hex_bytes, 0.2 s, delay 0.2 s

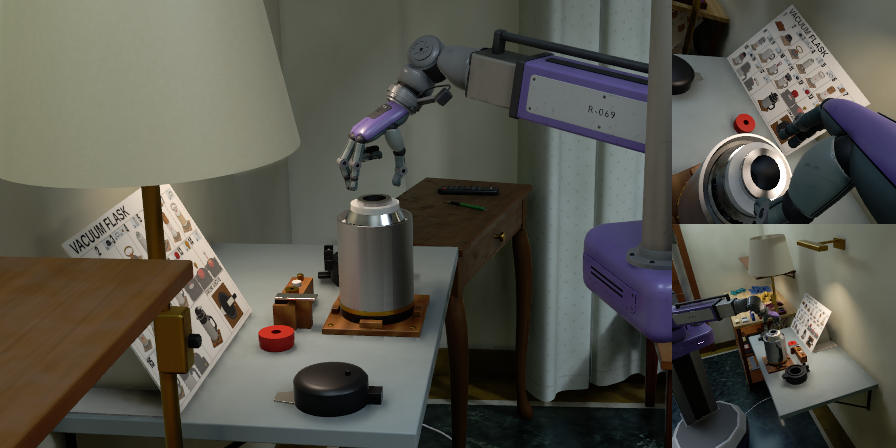R 48 440 1750, -3 100 -3, -94 -4 -34, 67, tips 15 7 122, 24 89 123, 7 89 123, -9 30 77, -18 32 68. Base. Camera 694, -1 28 96, 100 4 0

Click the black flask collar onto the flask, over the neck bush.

80080080080080080020F7FE76280C7FF8B27CD80185F7E67F382284C7FD7FD812800800800
